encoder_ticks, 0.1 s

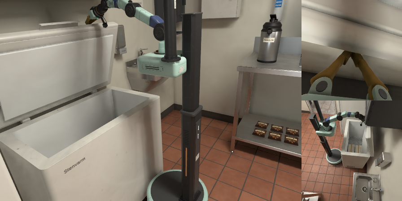R joints 0 52 34 0 31 1, 649 -1 1315, 89 0 -45, 1 100 0, 0. Torso joints 898. Camera -527 929 1356, 55 -73 -40, -81 -58 -6
2048,2636,2434,2043,2403,2054,0,898

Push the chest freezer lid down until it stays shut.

2048,2594,2484,2043,2448,2053,0,898
